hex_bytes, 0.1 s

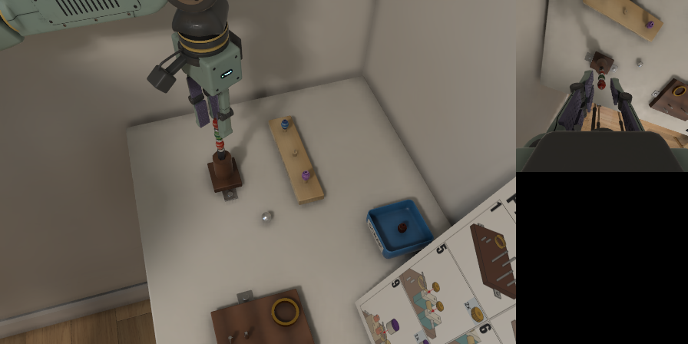R -82 543 496, 0 100 0, 64 0 -77, 28. Camera 1495, -3 81 59, 100 4 0

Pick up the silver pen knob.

7FF7FE7A8800800800C39
